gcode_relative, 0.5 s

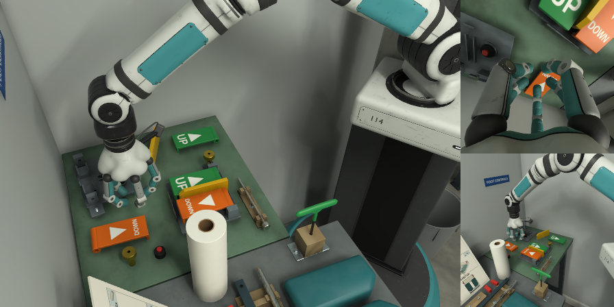R 536 -441 75, 0 0 -100, 87 50 0, 34, tips 0 -25 147, 24 -8 146, 15 20 147, -15 20 146, -24 -8 147. Base. Camera 918 59 754, -61 -40 -69, -54 84 0

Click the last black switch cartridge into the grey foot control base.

G91 G1 X44.9 Y92.9 Z-12.6 A0.0 B0.0 C0.0 S33.9
